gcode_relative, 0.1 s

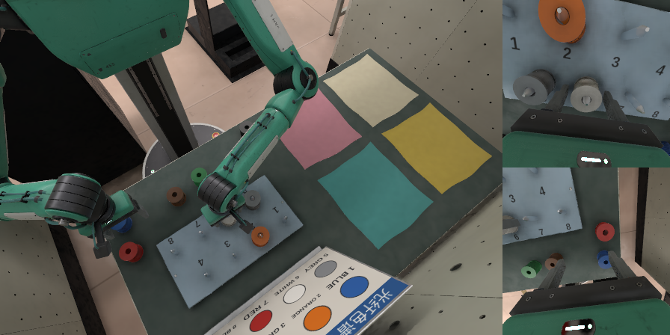R 433 -249 955, 1 1 -100, 0 -100 -1, 85. L 527 -20 839, 0 0 -100, 1 -100 0, 68. Base. Camera 739 -59 1610, -36 22 -91, 56 83 -2

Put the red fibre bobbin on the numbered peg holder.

T1 G91 G1 X0.6 Y-0.7 Z-1.0
T2 G91 G1 X-0.1 Y-0.1 Z5.0
